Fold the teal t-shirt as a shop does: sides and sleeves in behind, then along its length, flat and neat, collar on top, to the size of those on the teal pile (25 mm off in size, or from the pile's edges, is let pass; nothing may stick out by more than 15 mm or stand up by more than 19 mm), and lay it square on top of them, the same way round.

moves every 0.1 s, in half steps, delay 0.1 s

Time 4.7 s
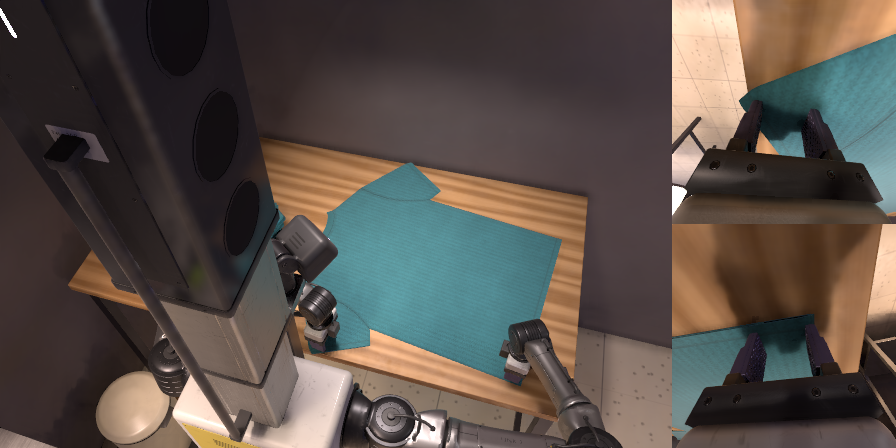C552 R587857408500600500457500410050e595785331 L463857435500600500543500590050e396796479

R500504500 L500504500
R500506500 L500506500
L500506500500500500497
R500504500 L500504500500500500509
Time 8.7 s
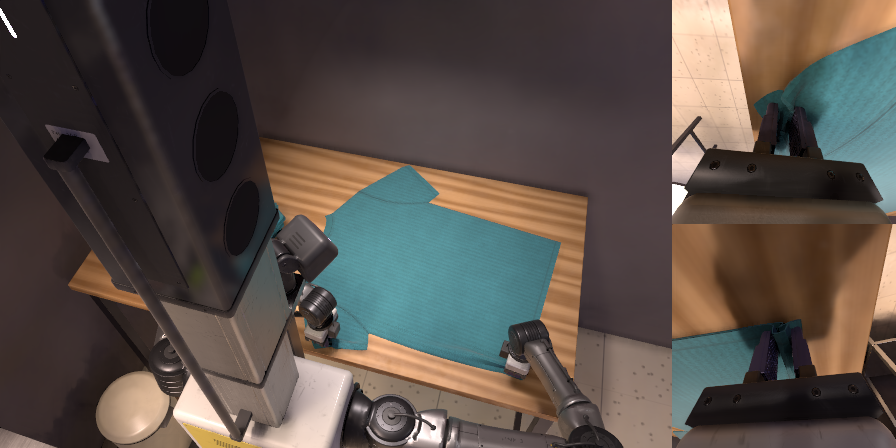C552 R587858409500600500457500410020e595785332 L464858435501600500543500590015e396797479

L499506498500500500497
R497508497498500500497
L497506497500500500497
R497506495500500502497
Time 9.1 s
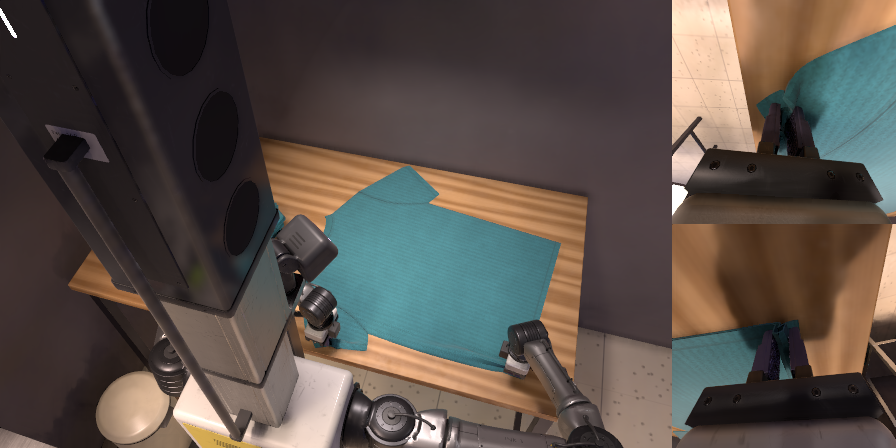C552 R587858409501600500457501410015e595785331 L464858435500600500544500590010e396797479

L496504499500500500497
R499506498498500501497
R499506498 L498506500500498502497
R499506498500500500497
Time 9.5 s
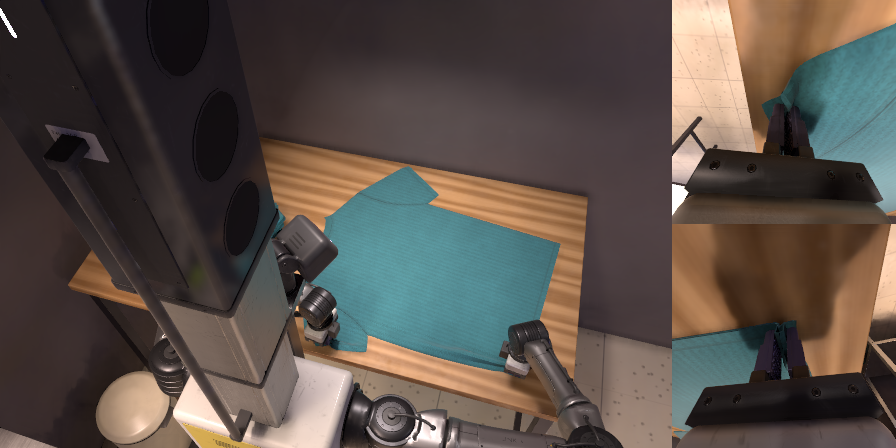C552 R587858409500600500457500410011e595785331 L464858435501600500544500590004e396797479

L498506500500500500500
hold
hold
L498506500500500500508
R499504498
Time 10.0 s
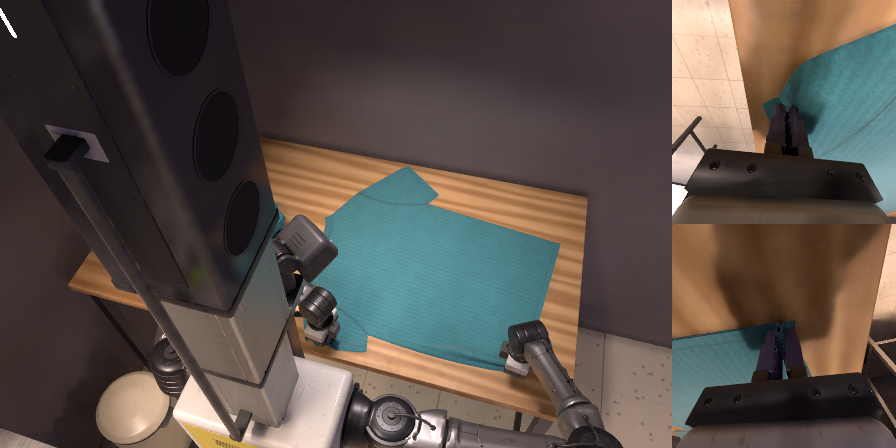C552 R587858409500600501457501410008e595785331 L464858435501600500543500590004e396797479

L498504500
R499506498
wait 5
L498506500
hold
L498504500
hold
hold
R499504498
hold
hold
R499504498498502501497 L498504500501500502504
hold
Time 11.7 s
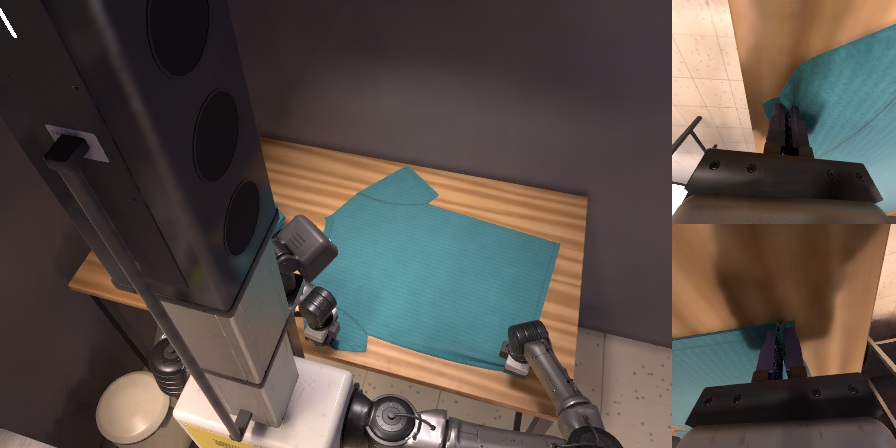C552 R587858409500600500457500410008e595785331 L464858435501600500543500590004e396797479

hold
hold
R499502498500500500497 L498502500
R499498498 L497498497
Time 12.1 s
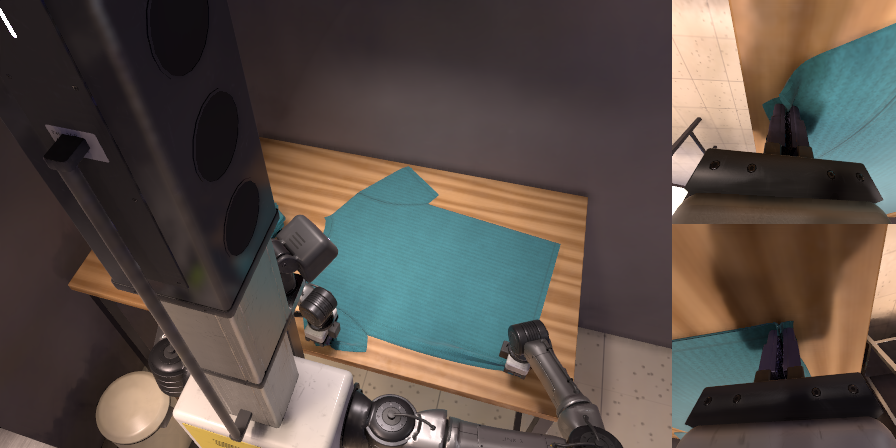C552 R587858409500600500456500410004e595785332 L464858435500600500543500590004e396797479

R498494493 L496494493
R494492490500500500504 L494492490
R493492486 L493492486
R492494484 L492494484
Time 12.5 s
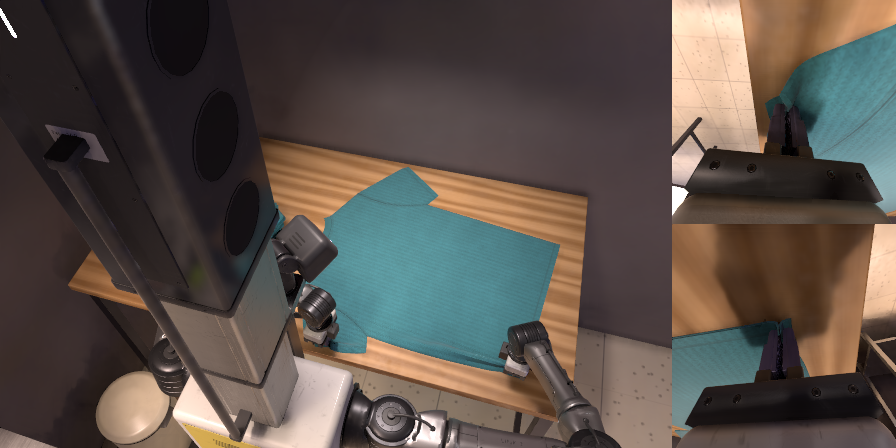C552 R586856407500600500456500410004e594785329 L463856433500600500543500590004e396796479

R492496484 L492496484
R492496482 L492496484
R492498482 L492498482
R490500483 L492500482
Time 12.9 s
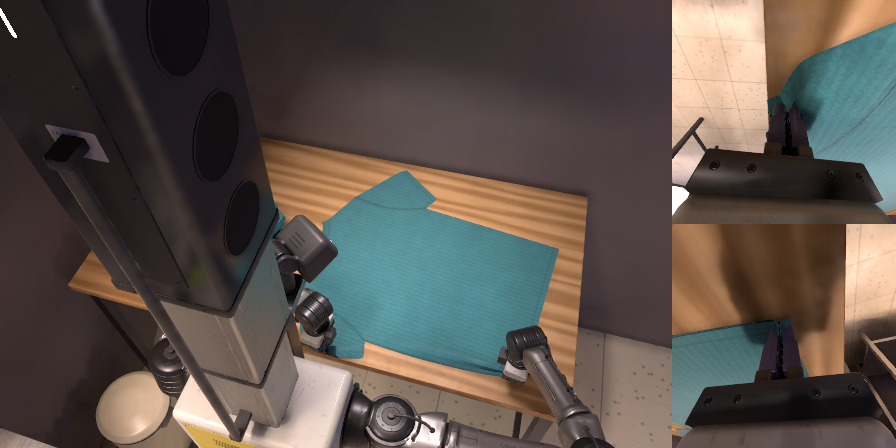C552 R585855403500600500456500410004e593785326 L461855430500600501543500590004e397796479

R492500484 L490500483
R492500484 L491500485
R495500488500500502500 L495502488
R498500493 L496502491
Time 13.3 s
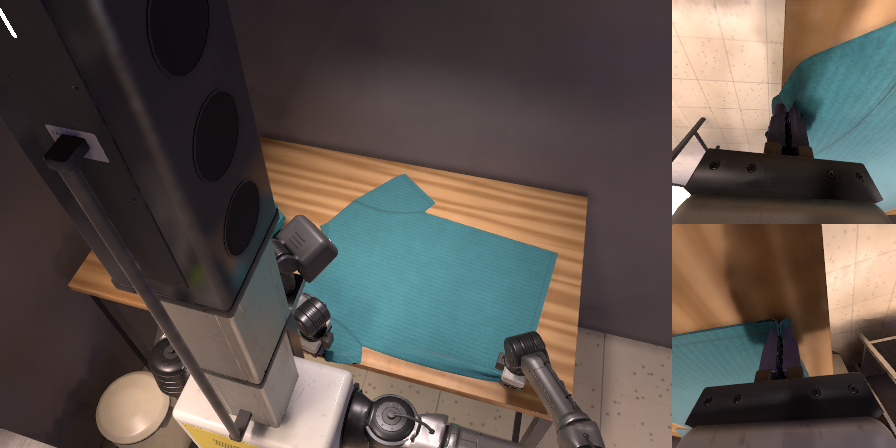C552 R583855400500600500457500410004e593784322 L459855427500600500543500590004e398797478

R499500498
hold
hold
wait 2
L500496500
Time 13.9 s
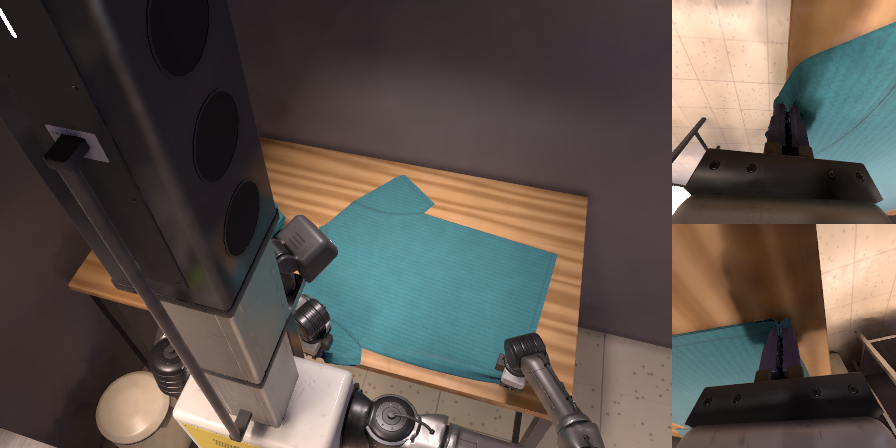C552 R582855399499600500456499410004e592784322 L459855426500600500543500590004e398798478

R500498500 L500492500
L500486500
R500496500 L500482502
R500494500 L501476504
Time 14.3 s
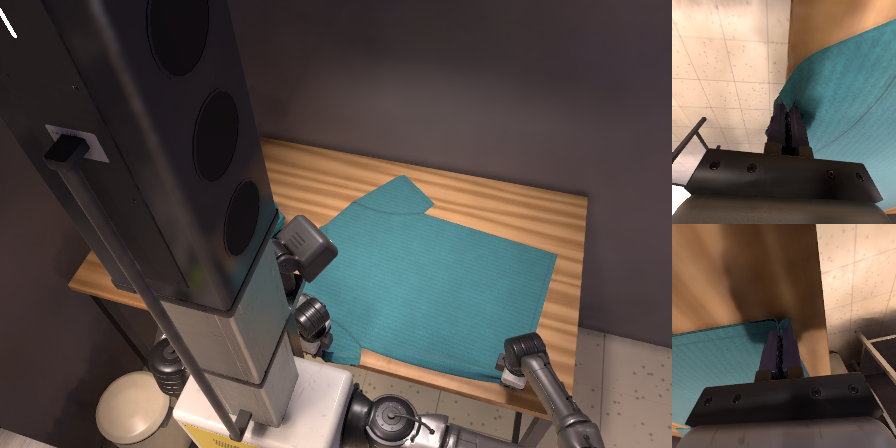C552 R583855399499600500456499410004e592784322 L459853426500600500543500590004e398796479

R502492500 L503468505
R501490502 L504462509
R501490504 L507458514
R502490507 L510458519
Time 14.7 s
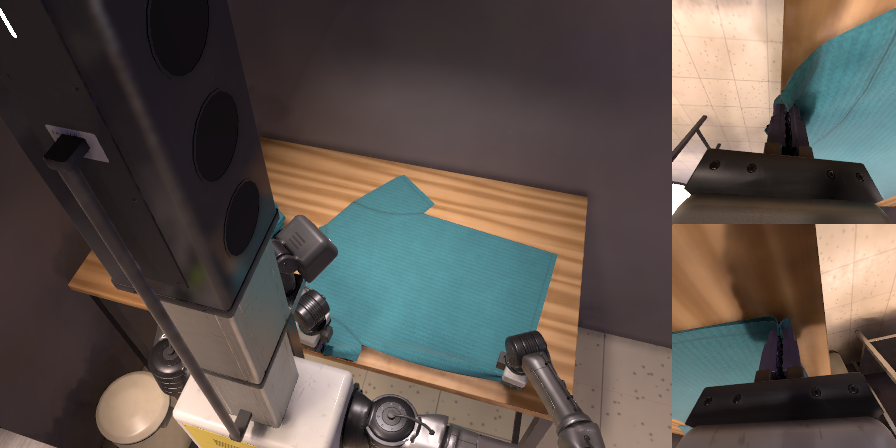C552 R583853399499600500456500410004e592784321 L460846427500600500543500590004e397792479

R504490507 L513456524
R504488507 L514456528
R504488509 L515460532
R505490512498500501500 L518462535498500501500
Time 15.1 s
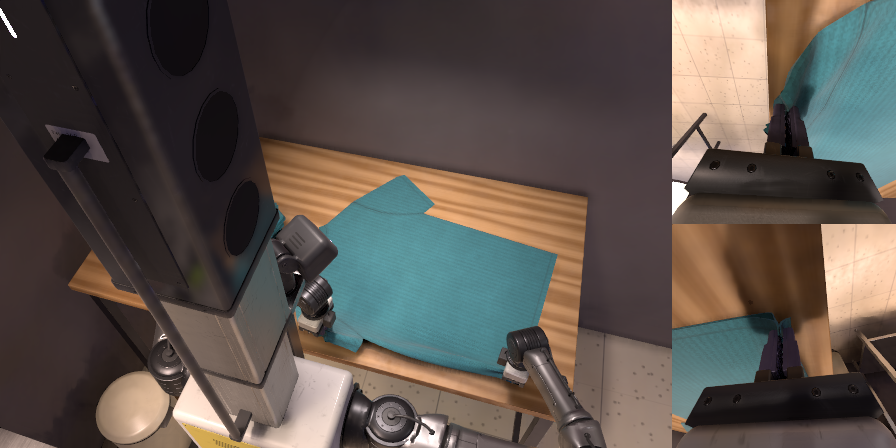C552 R583850401499600500457499410004e592784322 L462836433500600500543500590004e396785480

R507492512494500500500 L521464540
R507492514491500502500 L522468545496500501500
R507492514491500504500 L523470547495500503500
R507492514491500504500 L525474549495500503500
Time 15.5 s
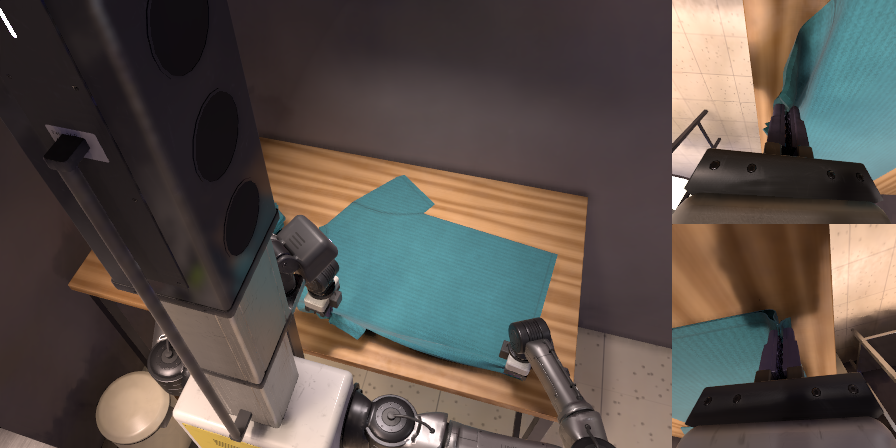C552 R585848404498600495457494410004e594784326 L467828442498600497543503590004e394780480

R509494515491500504500 L525478549493500502500
R509494515490500506500 L526482554493500502500
R508496516490500506500 L527486556495500503500e511488499
R508496516491500504500 L528490554495500503500
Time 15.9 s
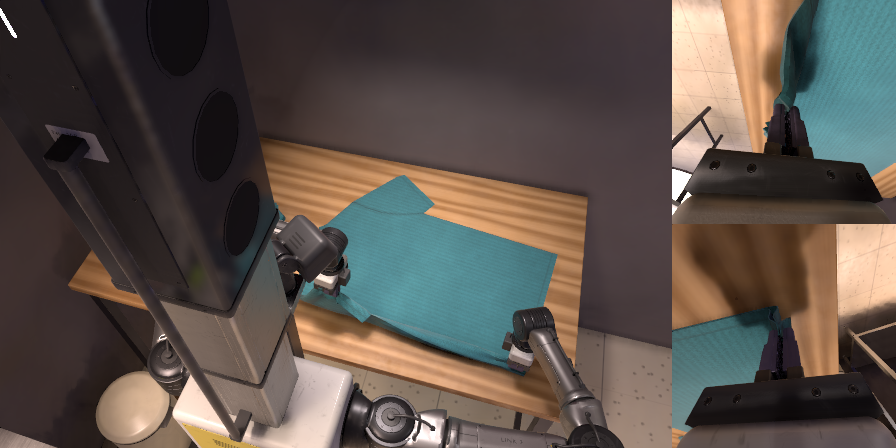C552 R587847407494599488457486411004e595784332 L472824454496600492543509590004e395778480

R506496516491500504500 L527492556493500502500
R508498516491500504500e506494534 L527498556493500502500
R508500516491500504500 L527504556495498503500
R508500518491500504500 L530506555495500503500
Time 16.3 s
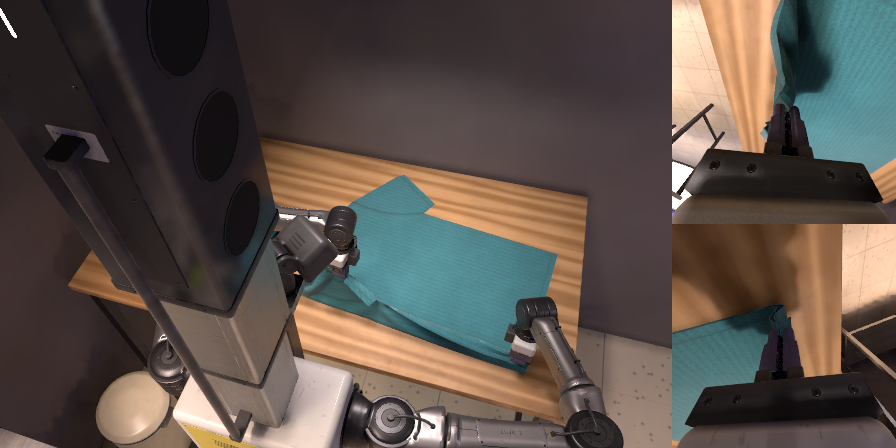C552 R588846411491598481458479412004e596785339 L478823467494599487543514589004e399777479

R508502516490500506500 L528510554495500503500
R509502515490500506500 L526516554495500503500
R509504515491500504500 L524520551493500502500
R507506514491500504500 L525522547493500502500
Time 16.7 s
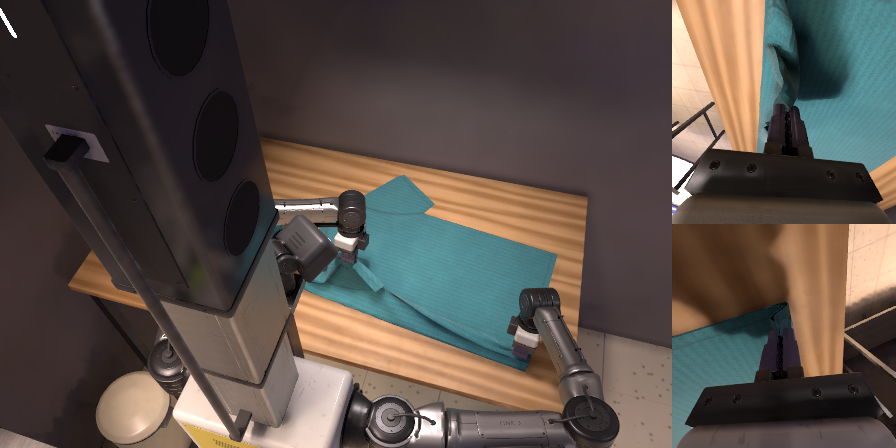C552 R590847415487595473459470414004e596785348 L485826480491598481542521588004e408781478

R507506514491498504500 L523526547495500503500
R507506512491500504500 L522532545495500503500
R505506512491500504500 L521534540495500503500
R506508510491500504500 L518536535495500503500
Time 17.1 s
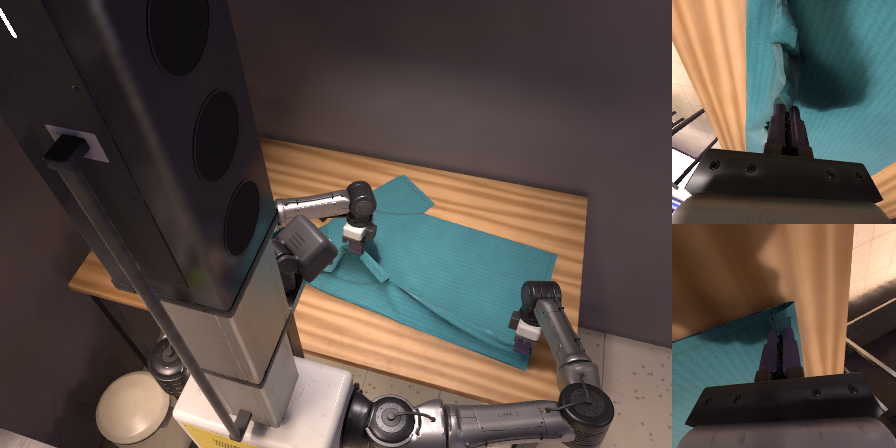C552 R591848418484593467460463416004e596786353 L489831489489597477542525587004e414784477

R506510510491500504500 L517540533495500503500
R504510509488500505500 L515542531495500503500
R502510507488500505500 L514542526495500503500
R502510507491500504500 L509542521495500503500
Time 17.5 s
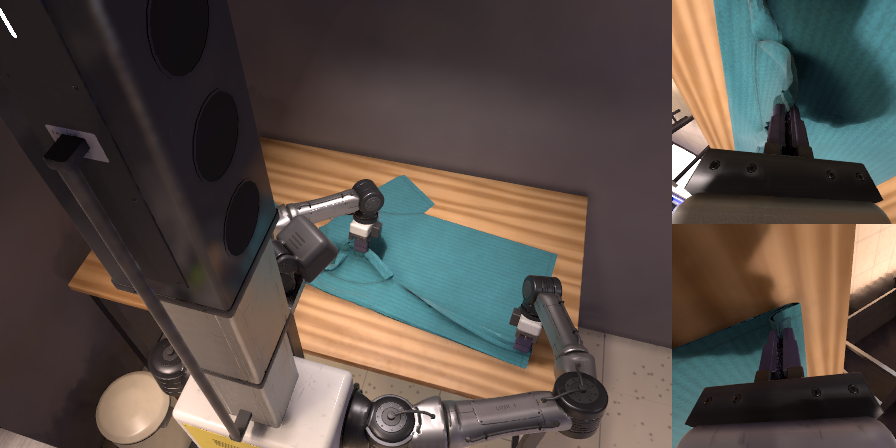C552 R592850420481590460461455419004e596787359 L493840496487595473541530586004e424789474

R503510505493500504500 L507542514495500503500
R501510502495500503500 L506540510495500503500
R502508500496500501500 L504534507
R502506500 L503526505
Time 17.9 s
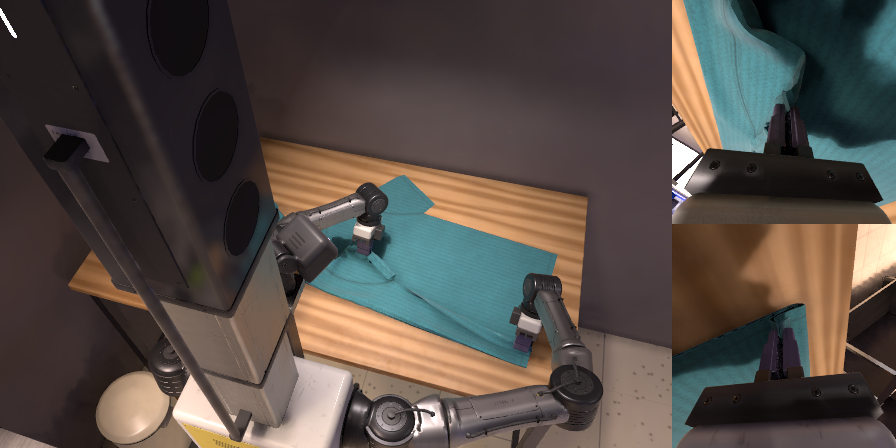C552 R593852421479587455462451422004e595788363 L494849499485594469540535585004e433795469

L501520502
R500502500 L500514500
R500502500 L500510500
hold
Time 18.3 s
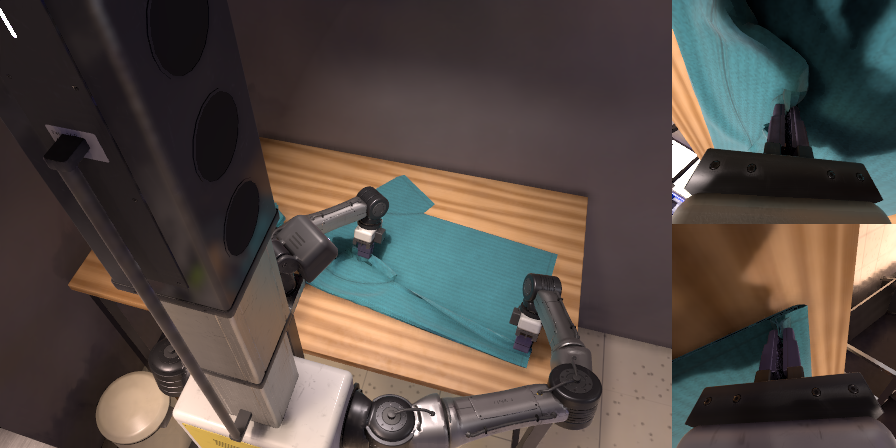C552 R593853421479587455462450422004e595789364 L494853500485594469540534585004e435797468

L500502500
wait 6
R500500500500500500540 L500500500500500500540
R500500500500500500540 L500500500500500500540
R500500500500500500540 L500500500500500500540
R500500500500500500540 L500500500500500500540
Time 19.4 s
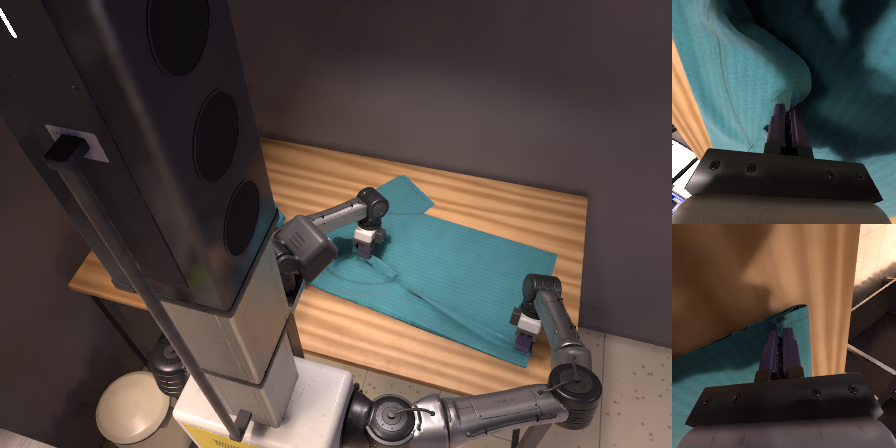C552 R593853421479587455462450422004e595789364 L494854500485594469541534585004e435798468

R500500500500500500540 L500500500500500500540
R500500500500500500534
hold
hold
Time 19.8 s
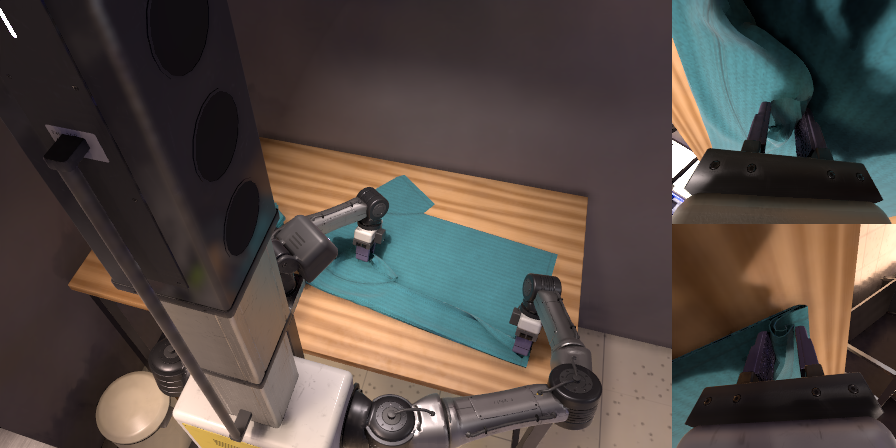C552 R593853421479587455462450422034e595789364 L494854500485594469541534585037e435798468

hold
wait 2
L500498500
R500498500
R500496500 L500496500
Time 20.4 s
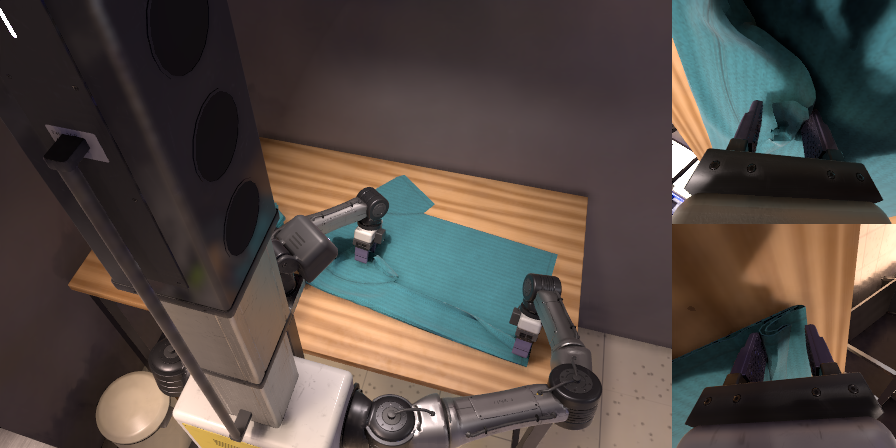C552 R593853421479587455462450422050e595789364 L494853500485594469541534585050e435797468

R501496502
R503500505 L503498505502500499500
R505496512 L506496510505500497500e502488500
R508490518502500500500e498492516 L507488514509500496500
